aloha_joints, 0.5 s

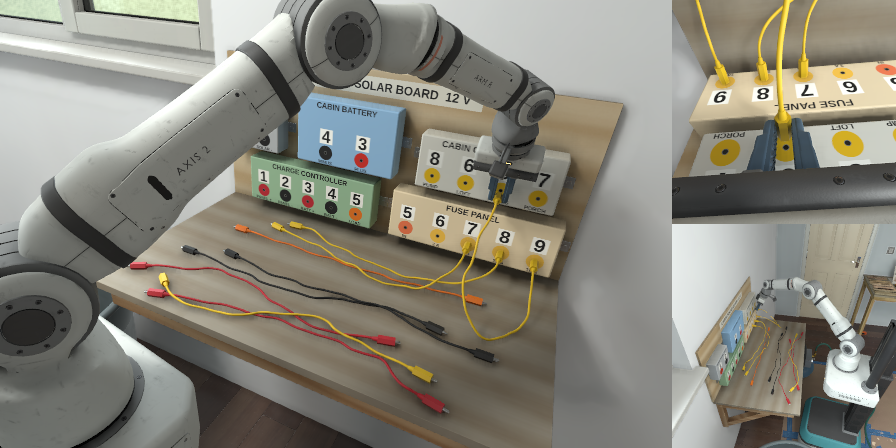R joints 26 49 61 18 51 -44, 770 -284 206, 41 7 -91, -16 99 1, 15. Torso joints 543. Camera -70 -435 547, 75 47 -48, 55 -83 6
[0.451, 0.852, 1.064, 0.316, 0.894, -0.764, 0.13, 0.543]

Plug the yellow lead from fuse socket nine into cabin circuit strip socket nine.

[0.442, 0.872, 1.025, 0.311, 0.900, -0.731, 0.00, 0.543]
